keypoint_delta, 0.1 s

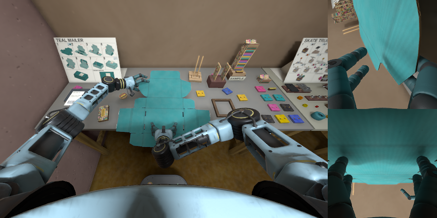R 1 553 271, 1 60 80, -100 0 1, 112, tips 19 -65 131, 19 66 131, -19 66 131, -19 -66 131. L -127 490 563, 80 36 48, -45 89 7, 51, tips 19 34 131, 19 -33 131, -19 -33 131, -19 33 131. Base. Head 0 54. Camera 1407, 0 81 58, 100 0 0

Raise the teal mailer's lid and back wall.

R500498534501495504501494505t500499500i500501500m500500500r500500500 L500500499498504501503496501t500500500i500500500m500500500r500500500 B500500500
